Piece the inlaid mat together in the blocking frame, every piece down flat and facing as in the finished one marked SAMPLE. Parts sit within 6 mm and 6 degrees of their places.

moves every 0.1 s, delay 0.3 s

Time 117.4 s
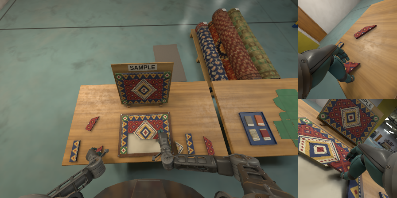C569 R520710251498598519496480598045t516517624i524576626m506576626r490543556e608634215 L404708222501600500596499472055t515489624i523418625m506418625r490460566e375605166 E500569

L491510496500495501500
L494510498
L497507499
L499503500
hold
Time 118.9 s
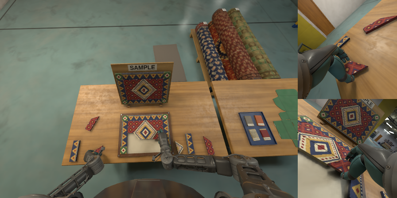C568 R520714251498598520496480598045t516517624i524576626m506576626r490543556e607634215 L398718220500600500598500482055t515489624i523418625m506418625r490460566e379609165 E500569

R501502504
hold
hold
hold
Rt501508499i499496499m500496499 Lt500495500i500505500m500505500
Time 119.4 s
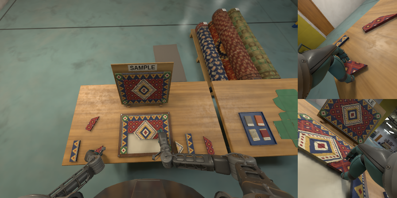C568 R520716252498598520496480598045t515517625i524576626m506576626r490543556e606635216 L398719220500600500598500481055t515489624i523418625m506418625r490460566e380610165 E500569

Rt501500500i500499500m500499500 L500501500
Rt500498500i500502500m500502500 Lt500495500i500505500m500505500
R500499500t500496500i500504500m500505500 Lt500496500i500505500m500505500
R500493501t499496500i500506500m500506500r500499502 Li500502499m500502499
R501486502499499500500r500498506 Lt500490498i500504499m500504498r500499498
R505484505499497500500t499499500i500502500r500497507 Lt501484497i499506499m500506498r500500497
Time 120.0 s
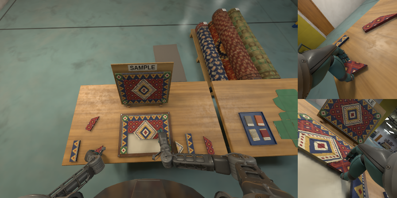C568 R520716252498598520496480598050t516514625i524578626m506579626r490543556e606635216 L398719220500600500598500481047t515485625i524423626m506423626r490460566e380610165 E500569

R510485510499493500500r500498506 L500498500t501485498r500500497
R521489520499486500500r500499504 L500489500i499508499m500508499r500500497
R532492530498480500500m500499500 L502480501r500500497e489487502
R541496536497475499500 L507477504500503500500t501486498r500500497
R546499537497472499500r500500501 L513480506500508501500
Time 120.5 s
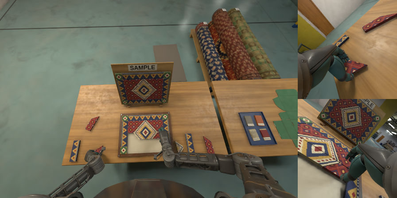C569 R523709255496598518488482598057t515511625i524582626m506583626r490540564e615628219 L398719220500600500598500481045t515483624i523423625m506423625r490460562e379609164 E500569

R550500535497471499500e530450512 L525486511501515502500i500507499m500507498r500499497
R552500531496471499500 L537491515501521503500
R555500521497471498500 L547496520502527504500
R554500505497471498500 L552499522503530504500r500499499
R541500477497471498500 L553500521503531504500e513524510
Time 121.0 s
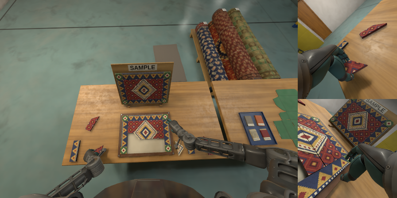C568 R548708274491599509440487579056t515511625i524582626m506582626r490540566e631603226 L408708225497600501593503462045t515484624i524424625m506424625r490459557e377608166 E500569

R523499456498471498500 L553500522503531503500e511522512
R506501442498471497500 L552500522504531503500r499499499e510520513
R496501440498471497500 L552501521504531502500
R490501442499471497500 L553501523504532501500
R488503443499471497500 L551502522504531501500
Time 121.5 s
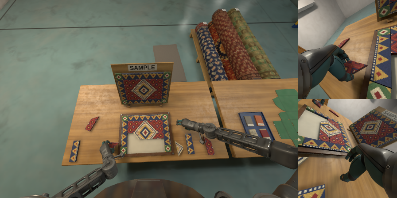C569 R566708260493600502408493537056t515511625i524582626m506582626r490540566e637590223 L436708236492599510558512419045t515484624i524424625m506424625r490458556e384620171 E500569

R488506450499475497500e494500520 L544503519504527500500
R490507461500480498500e493504518 L535504515504521500500
R492509473500486499500e493508513 L524505510502514499500
R495510483500492499500e494510508 L515506506501509499500
R497507492499496499500e497508502 L506504503
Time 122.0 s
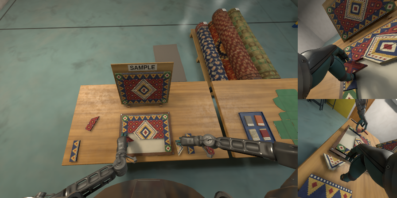C568 R561709235498600499400498494056t515511625i524582626m506582626r490540566e636588230 L459709246497598519514519403045t515484624i524424625m506424625r489457556e389628179 E500569

R498503498e499504499 L501502501
hold
hold
hold
R500500500
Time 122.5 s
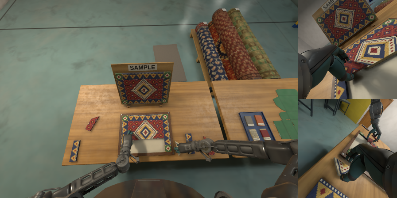C569 R560713228499600499401499483056t515511625i524582626m506582626r490540566e634591232 L464711249499598521503521402045t515484624i524424625m506424625r489457556e390630181 E500569

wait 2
R500501500 L500501500
Re498500499 Le501496502
Re497499498 Le504491503
Re496498497 Le506488502
Re496498496 Le507488501
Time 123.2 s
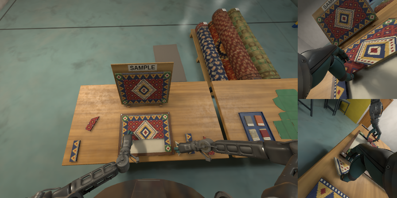C569 R559715228499600499401499483056t515511625i524582626m506582626r490540566e634593232 L464713249499598521504521402045t515484624i524424625m506424625r489457556e390631181 E500569

Re496497496 Le507488501
R501500500e496497496 Le506488502
R501499500e497497496 Le505491502
Re498498497 L500499500
hold
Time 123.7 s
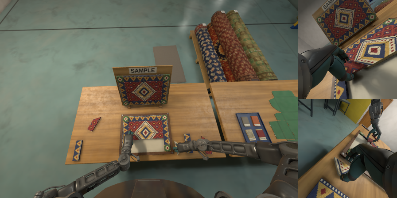C568 R559723228499600499401499483056t515511625i524582626m506582626r490540566e632600230 L464721249499598521504521402045t515484624i524424625m506424625r489457556e393633182 E500569

hold
hold
hold
R500507500501500500500 L500503500
R500513501502501499500 L500506500500501501500t502485498
R500514500 L500509500
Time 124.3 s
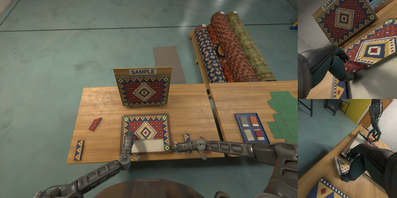C568 R559725228499600499401499483056t515511625i524582626m506582626r490540566e631601229 L464723249499598521504521402045t515484624i524424625m506424625r489457556e394633183 E500569

R500511501 L501511500
R500507500 L501509500499500500500
R500503500 L500505501
L498503504
L498502505
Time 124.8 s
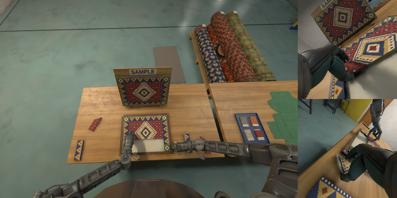C569 R560731229500600501401500484056t515511625i524582626m506582626r490540566e629606228 L464728249499598520502520402045t516484624i524424625m506424625r489457556e396635183 E500569

R500500500
hold
hold
R500501500t500504500i500495500m500495500 Lt500492499i499504500m500503499
Lt499500500i500501500m500501500
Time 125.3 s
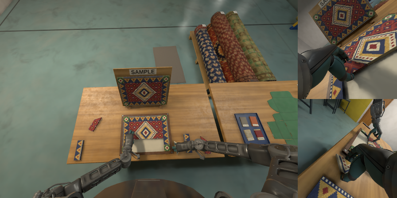C569 R559731229500600501401500484056t515511625i524582626m506582626r490540566e629606228 L464728250498598520503520402045t516484624i524424625m506424625r489457556e396635184 E500569

Rt500504500i500495500m500495500 Lt500502500i500498500m500498500
Rt500504500i500495500m500496500 L500499500t500504500i500496500m500496500
Rt500501500i500499500m500499500 L500493500t501504500i500495500m500495500
Rt501507499i500498499m500497499r500500499 L499487500t500503500m500496500r500500501
Rt501513498i499495499m500495498r500500497 L495485501500499500500t500501500r500501505
R500499500t501515498i499493499m500493498 L489486503499497500500t499500500
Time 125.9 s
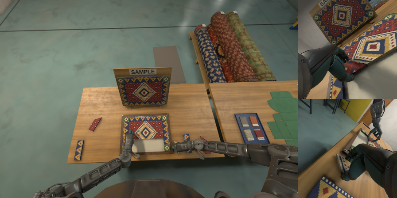C568 R559731229500600501401500484047t515514625i524576626m506576626r490540566e629606228 L464727250499598520503520402053t516488624i524420625m506420625r489457556e396635184 E500569

R500489500r500500497 L480489506499493500500r501501505
R499479500500501500500t500515498i500491499m499491498r500500497 L471492509498489500500t499499500r501501505
R496477501500506500500r500500497 L464496512498486500500r500501504e488492502
R490481502500512501500i499492499r500500497 L460499513497485500500r500501503
R480486503500522502500 L457499513497485500500
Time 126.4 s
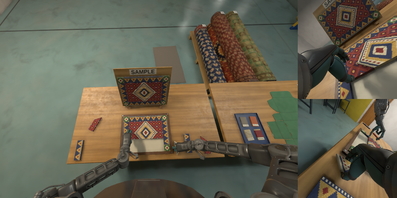C569 R559727229500600501401500485045t515516624i524576625m506576625r490540562e631602229 L456721252497598518512518402056t515489625i524419625m506418625r490459563e391631182 E500569

R472490503500531503500m500492498r500501497e498506498 L458499512497485499500
R465495504501537504500e496519485 L457500513498484499500r500500501
R462499503501540503500e491529482 L457500513498484499500
R460500504502540503500r500501499e484535488 L458500513498485499500
R458500505503537503500 L457500514498485499500
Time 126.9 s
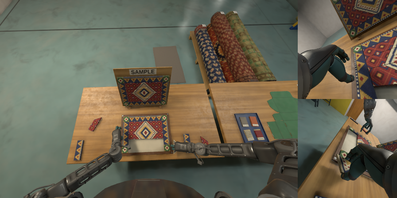C568 R550720230497600501402497522045t515516625i523575625m506575625r490541558e630602230 L436720259494599513536514408055t515488625i524418625m506418625r490460565e385627184 E500569

R458500505503534503500 L458500514498484499500
R459500505503532503500r500501499 L458499513498484499500e492494508
R459500505504530502500 L458499513498485498500
R458500505504527501500 L457499514498485498500
R458500504504524501500e455537488 L457500513498485498500
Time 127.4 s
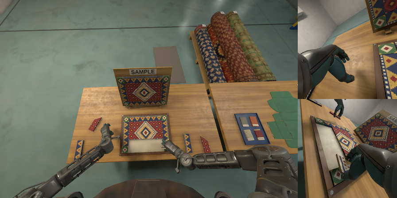C569 R529720233494600507438491578045t515516625i523575625m506575625r490542556e619622225 L414720265494600507561509422055t515488625i524418625m506418625r490460566e380623186 E500569

R459500504504522501500e453533489 L458500513498485499500
R458501505504519501500e451529488 L458501513498484498500
R459502504503516501500e452524487 L459502513498485498500
R465503504503512500500e458518490 L464505511499487498500
R473504503503509500500e465512492 L471507509500490499500
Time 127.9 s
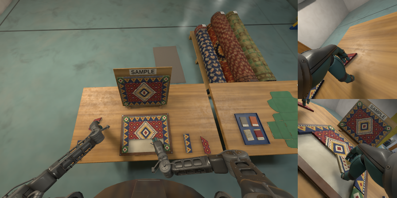C568 R508720235497599515479485597045t515516625i523575625m506575625r490543556e595640218 L391720272496600502581504441055t515488625i524418625m506418625r490460566e377621191 E500569

R482505503502505500500 L481510505499493499500
R489505501501502500500 L489510504500496500500
R496504501 L495507502500498500500
L499503500
hold
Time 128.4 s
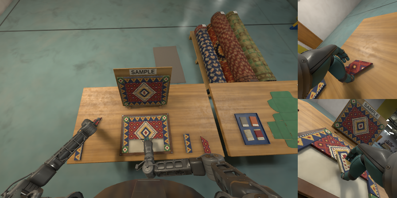C569 R493722237499598520496480598045t515516625i523575625m506575625r490543556e579647214 L375724277499600500591500458055t515488625i524418625m506418625r490460566e378623195 E500569

hold
R499503500 L500507499500499500500
R499507501499500501500 L500514499
R499509501 L501515499
R500510501 L501511500
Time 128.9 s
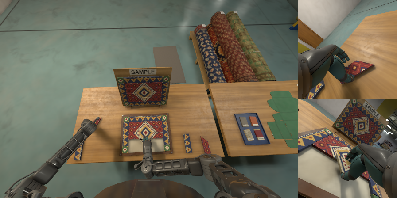C568 R492723238499598520496480598045t515516625i523575625m506575625r490543556e578647214 L375726277499600500591501460055t515488625i524418625m506418625r490460566e379624195 E500569

R500508500 L500506500
R500506500 L499503500
R500503502
R499502503
hold
